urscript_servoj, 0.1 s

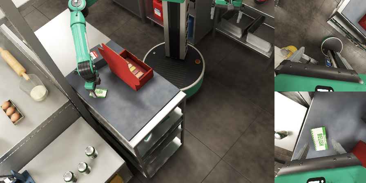R joints 85 24 -102 56 -86 76 -70, 760 -224 946, -1 -1 -100, -98 -20 1, 81. L joints 158 79 -129 129 116 -105 49, 368 386 1255, 0 0 -100, 0 -100 0, 110. Torso joints 726. Base. Camera 1336 427 2161, -44 -29 -85, -35 93 -14
servoj([1.4799, 0.4190, -1.7827, 0.9709, -1.5003, 1.3245, -1.2165]) # right
rq_move(68) # right
servoj([2.7536, 1.3871, -2.2601, 2.2497, 2.0210, -1.8255, 0.8501]) # left
rq_move(0) # left
set_torso([0.726])
set_base([0.000, 0.000, 0.0000])

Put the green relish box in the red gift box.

servoj([1.4641, 0.4098, -1.7838, 0.9509, -1.5037, 1.3121, -1.2254]) # right
set_base([0.000, 0.000, 0.0005])
